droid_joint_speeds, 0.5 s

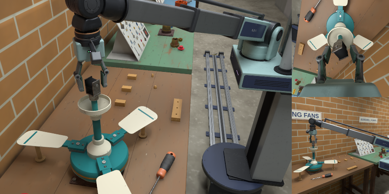R joints -49 106 271 271 0 -106 108, 683 728 1219, 0 0 -100, 85 52 0, 54. Torso joints 683. Base. Camera 448 1361 1601, 11 -83 -54, -99 -14 2

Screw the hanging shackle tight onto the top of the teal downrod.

[0.00, 0.00, 0.000, 0.000, 0.01, 0.00, -2.01, 0.44, 0.000, 0.000, 0.000, 0.000]
